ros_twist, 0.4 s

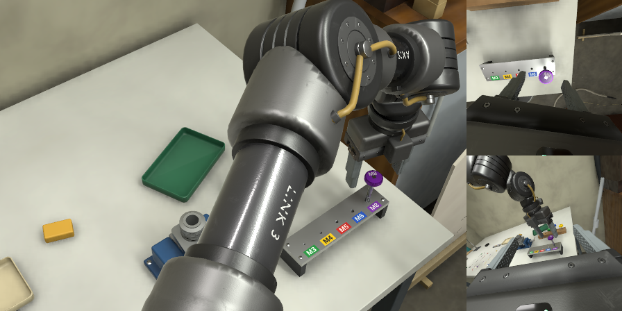R 543 -164 228, 56 83 -7, 80 -56 -21, 110. L 625 6 120, 3 -1 -100, 38 -92 2, 72. Camera -6 208 856, 66 2 -75, 5 -100 1

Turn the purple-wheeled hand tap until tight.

right_twist: {linear: {x: 0.000, y: 0.000, z: 0.000}, angular: {x: 0.00, y: 0.00, z: 0.00}}
right_gripper: {position: 0.110}
left_twist: {linear: {x: -0.054, y: 0.022, z: 0.086}, angular: {x: -0.28, y: -0.40, z: 0.49}}
left_gripper: {position: 0.079}
